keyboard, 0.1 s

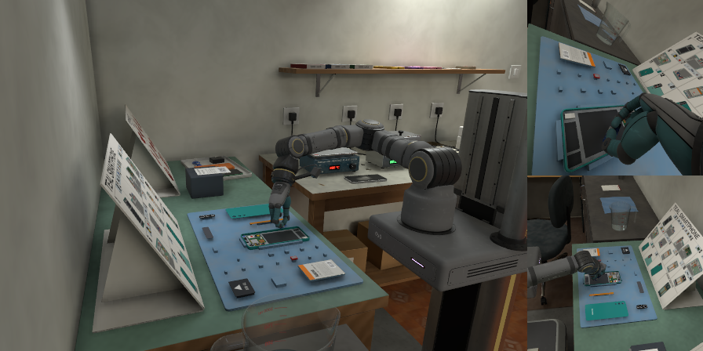R 53 420 903, 12 99 -7, -52 0 -85, 0, tips 15 30 91, 16 46 91, 6 38 53. Base. Camera 452, 0 30 95, 100 -1 0

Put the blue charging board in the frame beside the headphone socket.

> d7 f2 q6 index -1 0 2 middle 0 0 -1
